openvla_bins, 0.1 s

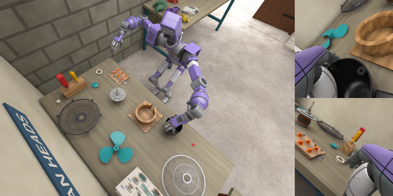R -288 -477 1351, -26 75 61, -43 48 -77, 96, tips 15 -12 123, 21 106 124, 4 106 125, -13 107 122. L 178 189 984, -8 50 86, 95 -23 22, 96, tips 16 28 114, 21 -113 120, 4 -111 123, -12 -107 121. Base. Camera 1040, 8 -50 -86

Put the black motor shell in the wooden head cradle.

128 128 128 128 128 128 255 128 128 128 128 128 128 128 128 128 128 128 128 128 127 125 128 128 128 255 128 128 128 128 129 129 128 129 128 128 128 128 128 128 128
